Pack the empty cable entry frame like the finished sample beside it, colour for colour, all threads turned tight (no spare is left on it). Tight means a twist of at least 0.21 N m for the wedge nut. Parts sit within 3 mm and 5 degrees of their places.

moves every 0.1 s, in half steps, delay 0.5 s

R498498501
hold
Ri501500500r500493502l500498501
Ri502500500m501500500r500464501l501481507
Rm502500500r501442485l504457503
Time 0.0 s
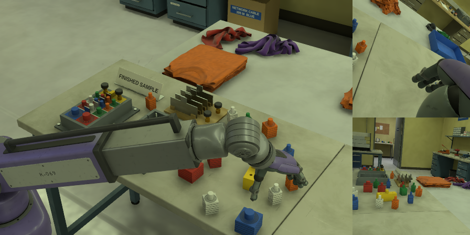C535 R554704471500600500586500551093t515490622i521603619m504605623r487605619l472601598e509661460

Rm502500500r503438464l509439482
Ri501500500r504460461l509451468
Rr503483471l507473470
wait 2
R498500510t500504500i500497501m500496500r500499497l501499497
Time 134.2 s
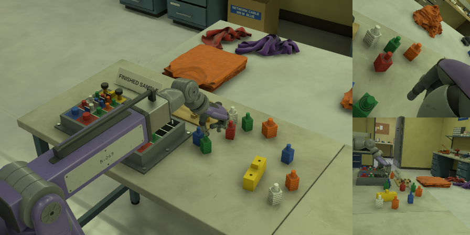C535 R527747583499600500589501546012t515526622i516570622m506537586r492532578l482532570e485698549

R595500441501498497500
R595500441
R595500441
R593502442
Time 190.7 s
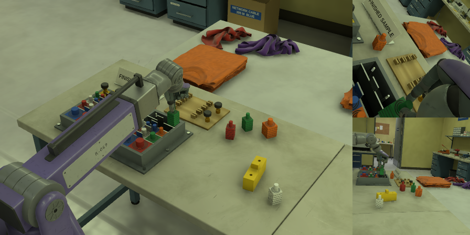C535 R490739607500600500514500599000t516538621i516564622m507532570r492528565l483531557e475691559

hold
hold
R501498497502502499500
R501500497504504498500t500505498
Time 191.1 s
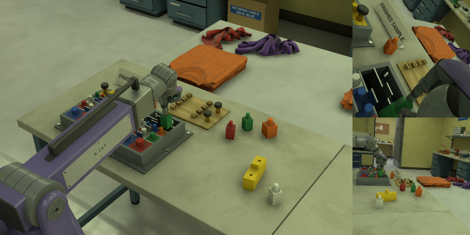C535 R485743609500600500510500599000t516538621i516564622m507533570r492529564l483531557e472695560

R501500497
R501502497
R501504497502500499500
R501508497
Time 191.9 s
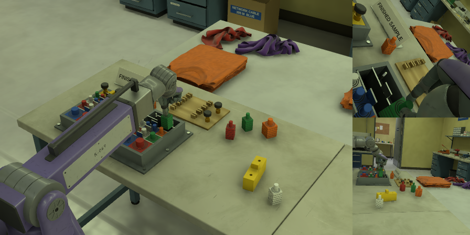C535 R485744609500600501512499599000t515539620i516564622m507533570r492529564l483531557e472696559

R501508497
R501508497
R499510498
R499510498
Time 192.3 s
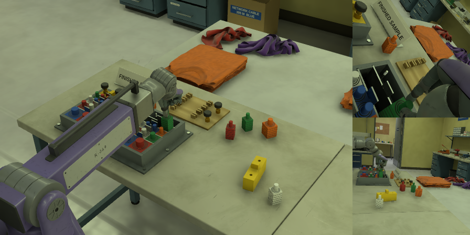C535 R485746609500600502512498599000t515539620i516564622m507533570r492529564l483531557e472698559

R499510498
R501508497
R501508497
R499510498499500498500
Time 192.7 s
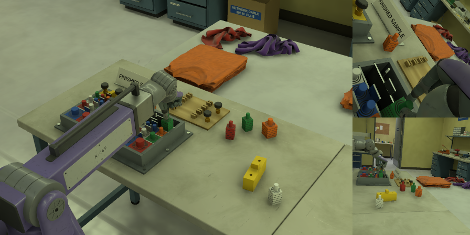C535 R486748609501600502512498599000t515539620i516564622m507533570r492529564l483531557e472700559

R499510498
R499508498
R500508496
R500510496
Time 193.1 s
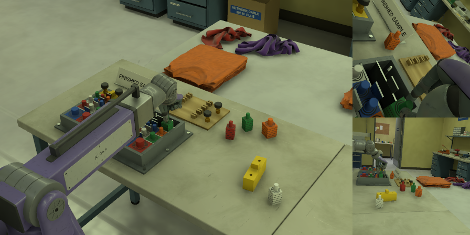C535 R486751609500600502512498599000t515539620i516564622m507533570r492529564l483531557e472702559

R501510497
R499510498
R499510498
R499508498
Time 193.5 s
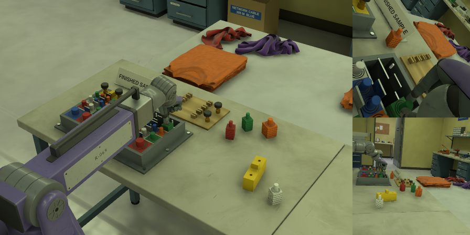C535 R485753609501600502512498599000t515539620i516564622m507533570r492529564l483531557e471704559

R501508497
R501508497
R499506498
R499498498
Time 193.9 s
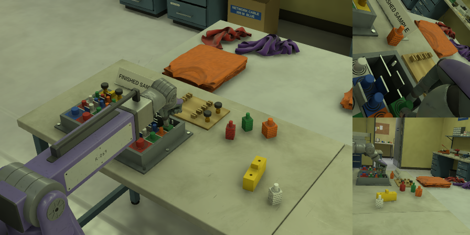C535 R486756609501600502512498599000t515539620i516564622m507533570r492529564l483531557e471706559

hold
hold
hold
hold
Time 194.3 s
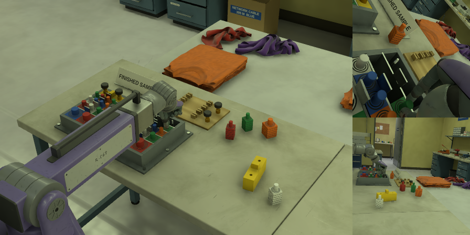C535 R486758609501600502512498599000t516539620i516564622m507533570r492529564l483531557e471707559

hold
Rt501503499i501496499
Rt500501500i500498500r500500499
Rt500499500i500501500r500500501l499500500
Rr499500500l499500500
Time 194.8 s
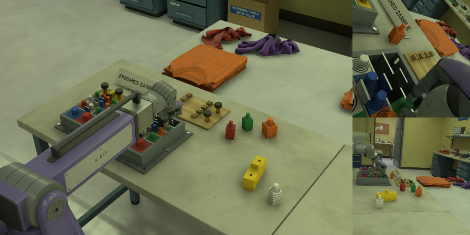C535 R485758609501600502512498599000t516539620i516564622m507533570r492529564l483531557e471707559

Rt500499500i500501500r500500499l501500500
Ri500501500r500500499l501500500
hold
hold
Ri500499500
hold
Ri500498500
Ri500498500
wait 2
Ri500498500
hold
Rt500500499i500498499
hold
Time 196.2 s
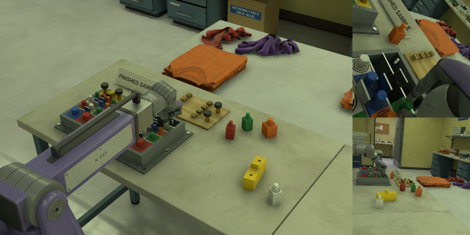C535 R485758609501600502512498599000t515537621i516564623m507533570r492529564l483531556e471707559

Ri500498499
hold
Rt500501500
hold
Rt500502500
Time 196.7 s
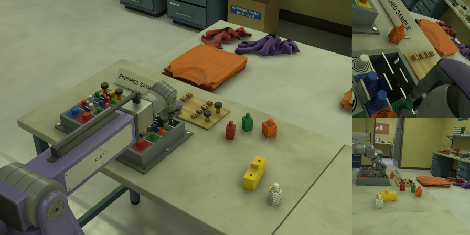C535 R485758609501600502512498599000t515536621i516563622m507533570r492529564l483531556e471707559

hold
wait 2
Ri500498500
hold
hold
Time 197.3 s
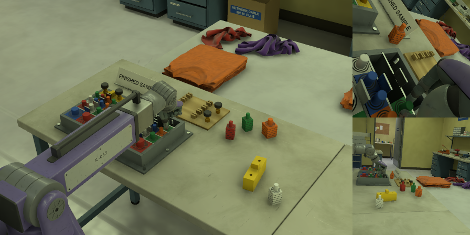C535 R485758609501600502512498599000t515536620i516563622m507533570r492529564l483531556e471707559

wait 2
Rt500500499i499500500
Rt500499499i500501500
hold
Rt500499500i500501500
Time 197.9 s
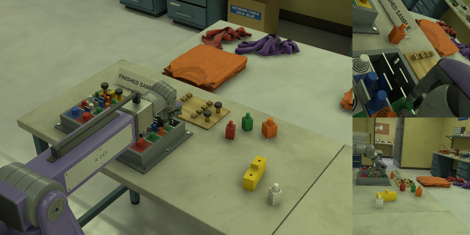C535 R485758609501600502512498599000t515536621i516563622m507533570r492529564l483531556e471707559

Rt500499501
Ri500501500
hold
hold
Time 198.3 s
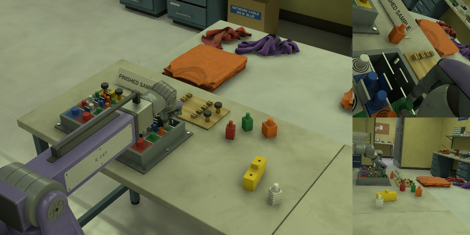C535 R485758609501600502512498599000t515536620i516564622m507533570r492529564l483531556e471707559

hold
hold
hold
hold
R501484497t500494501i500503500m499504517r499502514l499501515
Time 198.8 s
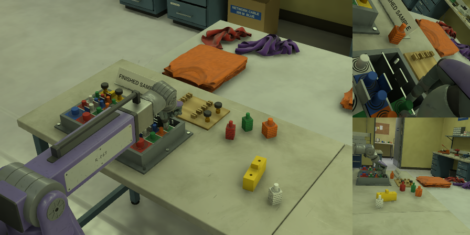C535 R485758609501600502512498599000t515534621i516565622m507533570r492529564l483531556e471707559

R498468501500502500500i500499500
R494454518500508500500i500499500
R486452538500516500500m500501504r500501503l500502503
R476466567498524501500m500500501l500501501
R468486583498528501500
R466498595500530500500
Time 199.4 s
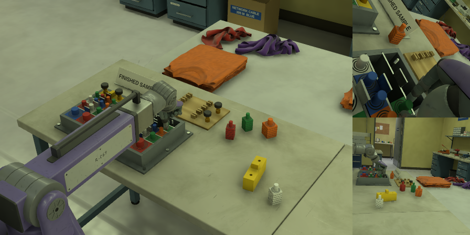C535 R485757609501600502512498599001t515534621i516566622m507533573r492529567l483531559e471707559

R464498595502530499500
R466498595501532502500
R464498595501532502500
R466498595500532500500
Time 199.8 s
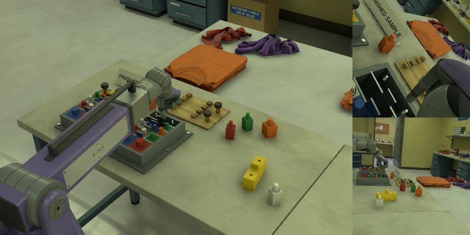C535 R483749617501600501522499598007t515529622i516565622m506536587r492531578l482532570e467700567

R465498593502530499500
R469504587502528499500
R471510575500524500500
R481520547500514500500
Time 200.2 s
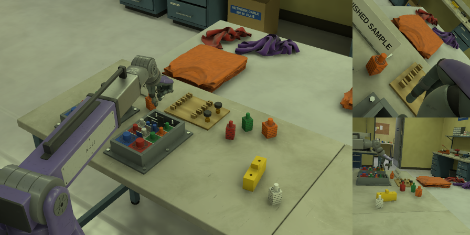C535 R476749637501600500542500591007t515529622i516565622m506536587r492531578l481532570e458699586

R491526519
R501518502
hold
R501498497
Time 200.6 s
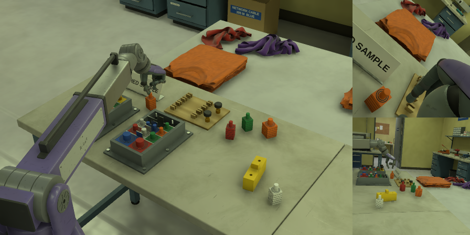C535 R470749656500600499561500580007t515529622i516565622m506536587r492531578l481532570e449700607

hold
hold
Rt500497501i499504501
hold
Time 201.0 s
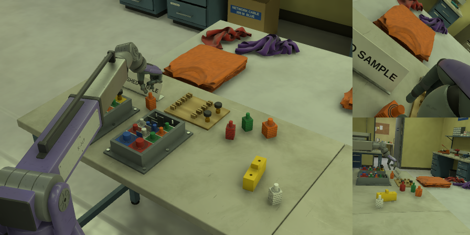C535 R467754663500600499565501576007t515529622i516565622m506536587r492531578l482532570e446703615

Rt500498500
Ri500501500
R499502498
R499514498
R499522498503500501500
R499526498
R500520496
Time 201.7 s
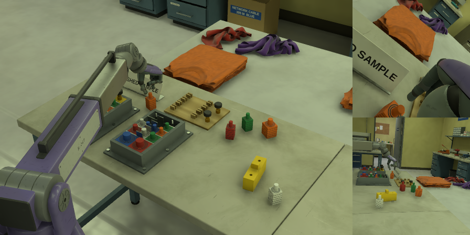C535 R467754663500600499565500576011t515526622i515569623m506536587r492531578l482532570e446704615

hold
hold
hold
Rt500503500i500495499
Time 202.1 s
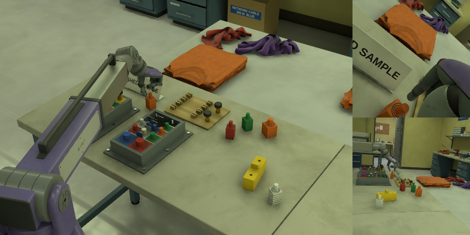C535 R467757663500600500565500576011t515526622i515569623m506536587r492531578l482532570e446706615

Rt500505500i501493499
Ri501495499
R499498498t500504500i500500501
Rt500504500
Rt500504500
